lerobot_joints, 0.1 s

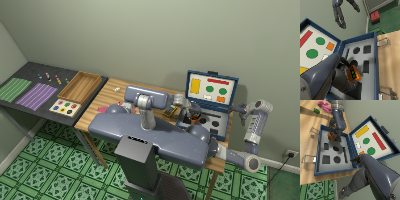R joints 73 64 -54 81 88 -97 -53, 461 -390 163, 0 0 -100, 58 82 0, 96, tips 15 -12 123, 21 106 124, 4 106 125, -13 107 122, -28 104 102. L joints 6 72 -85 90 53 -64 34, 438 -137 96, -1 1 -100, -61 79 1, 30, tips 15 -16 124, 15 -77 125, 6 -45 63, -10 -43 56, -22 -42 51. Torso joints 547. Base. Camera -428 -274 1250, 60 32 -74, 37 -92 -10
{"right_j1.pos": 72.7, "right_j2.pos": 64.3, "right_j3.pos": -54.5, "right_j4.pos": 80.9, "right_j5.pos": 88.1, "right_j6.pos": -96.8, "right_j7.pos": -53.5, "right_grip.pos": 100, "right_thumb_x.pos": 15.0, "right_thumb_y.pos": -12.1, "right_thumb_z.pos": 123.1, "right_index_x.pos": 21.1, "right_index_y.pos": 105.7, "right_index_z.pos": 124.2, "right_middle_x.pos": 4.0, "right_middle_y.pos": 106.3, "right_middle_z.pos": 125.3, "right_ring_x.pos": -12.5, "right_ring_y.pos": 106.7, "right_ring_z.pos": 121.6, "right_little_x.pos": -28.1, "right_little_y.pos": 104.4, "right_little_z.pos": 102.2, "left_j1.pos": 6.1, "left_j2.pos": 72.1, "left_j3.pos": -84.9, "left_j4.pos": 90.4, "left_j5.pos": 52.7, "left_j6.pos": -63.7, "left_j7.pos": 33.9, "left_grip.pos": 31, "left_thumb_x.pos": 14.9, "left_thumb_y.pos": -15.8, "left_thumb_z.pos": 124.1, "left_index_x.pos": 15.3, "left_index_y.pos": -77.2, "left_index_z.pos": 125.2, "left_middle_x.pos": 6.3, "left_middle_y.pos": -44.7, "left_middle_z.pos": 62.5, "left_ring_x.pos": -10.3, "left_ring_y.pos": -42.6, "left_ring_z.pos": 55.9, "left_little_x.pos": -22.0, "left_little_y.pos": -41.9, "left_little_z.pos": 50.5, "t1.pos": 547.0, "forward.pos": 0.0, "left.pos": 0.0, "turn_left.pos": 0.0}

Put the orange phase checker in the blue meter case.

{"right_j1.pos": 71.1, "right_j2.pos": 68.2, "right_j3.pos": -54.4, "right_j4.pos": 68.2, "right_j5.pos": 92.1, "right_j6.pos": -103.5, "right_j7.pos": -73.0, "right_grip.pos": 100, "right_thumb_x.pos": 14.9, "right_thumb_y.pos": -12.0, "right_thumb_z.pos": 123.1, "right_index_x.pos": 21.1, "right_index_y.pos": 105.6, "right_index_z.pos": 124.2, "right_middle_x.pos": 3.9, "right_middle_y.pos": 106.3, "right_middle_z.pos": 125.3, "right_ring_x.pos": -12.6, "right_ring_y.pos": 106.7, "right_ring_z.pos": 121.6, "right_little_x.pos": -28.2, "right_little_y.pos": 104.3, "right_little_z.pos": 102.2, "left_j1.pos": -2.5, "left_j2.pos": 72.7, "left_j3.pos": -83.6, "left_j4.pos": 79.1, "left_j5.pos": 62.7, "left_j6.pos": -56.9, "left_j7.pos": 15.6, "left_grip.pos": 15, "left_thumb_x.pos": 16.0, "left_thumb_y.pos": -33.7, "left_thumb_z.pos": 121.2, "left_index_x.pos": 17.0, "left_index_y.pos": -59.7, "left_index_z.pos": 122.3, "left_middle_x.pos": 6.3, "left_middle_y.pos": -44.7, "left_middle_z.pos": 62.5, "left_ring_x.pos": -10.5, "left_ring_y.pos": -42.8, "left_ring_z.pos": 55.8, "left_little_x.pos": -21.5, "left_little_y.pos": -41.9, "left_little_z.pos": 50.4, "t1.pos": 546.8, "forward.pos": 0.1, "left.pos": -0.1, "turn_left.pos": 0.0}
